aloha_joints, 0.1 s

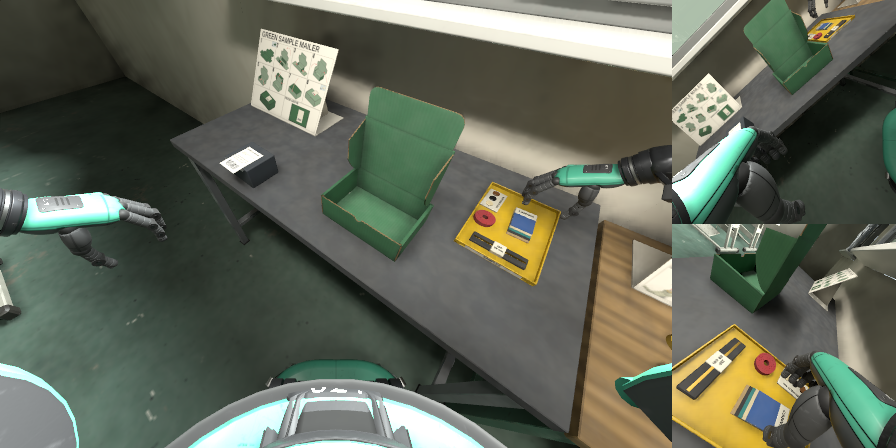R joints 39 58 -10 56 89 -86 -75, 496 -527 883, 0 0 -100, 61 79 0, 68, tips 15 5 124, 21 88 125, 4 88 125, -13 89 122, -27 91 109. L joints -37 56 52 128 93 -76 -34, 335 364 956, -1 0 -100, -71 70 1, 66, tips 15 -6 124, 21 -88 125, 4 -88 125, -13 -89 121, -27 -91 109. Torso joints 261. Base. Head 0 47. Camera 124 0 1305, 60 0 -80, 0 -100 0
[-0.653, 0.986, 0.910, 2.238, 1.630, -1.331, -0.588, 0.69, 0.015, -0.006, 0.124, 0.021, -0.088, 0.125, 0.004, -0.088, 0.125, -0.013, -0.089, 0.121, -0.027, -0.091, 0.109, 0.688, 1.015, -0.180, 0.980, 1.551, -1.498, -1.309, 0.71, 0.015, 0.005, 0.124, 0.021, 0.088, 0.125, 0.004, 0.088, 0.125, -0.013, 0.089, 0.122, -0.027, 0.091, 0.109, 0.261, 0.000, 0.000, 0.000, 0.000, 0.819]

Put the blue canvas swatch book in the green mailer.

[-0.653, 0.986, 0.909, 2.238, 1.630, -1.331, -0.588, 0.69, 0.015, -0.006, 0.124, 0.021, -0.088, 0.125, 0.004, -0.088, 0.125, -0.013, -0.089, 0.121, -0.027, -0.091, 0.109, 0.690, 0.974, -0.197, 0.911, 1.530, -1.470, -1.373, 0.71, 0.015, 0.005, 0.124, 0.021, 0.088, 0.125, 0.004, 0.088, 0.125, -0.013, 0.088, 0.122, -0.027, 0.091, 0.108, 0.261, 0.000, 0.000, 0.000, 0.000, 0.818]
